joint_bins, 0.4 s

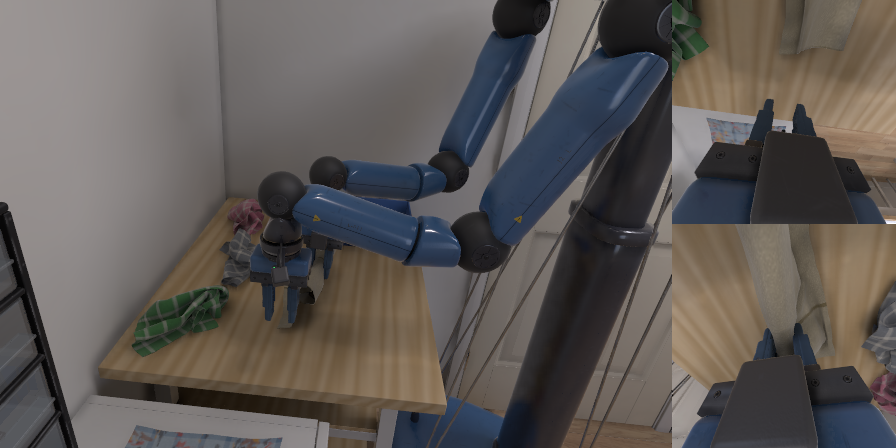R joints -29 15 87 -2 -100 -52, 482 -3 60, 4 -1 -100, 99 -16 4, 27. L joints -3 18 88 0 -107 -93, 543 194 92, 0 0 -100, -99 10 0, 30. Torso joints 780. Base. Camera 480 828 583, -3 -90 -44, -100 0 6

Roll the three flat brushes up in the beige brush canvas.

122 109 167 121 117 128 57 128 128 127 128 128 128 82 128 128 128 128
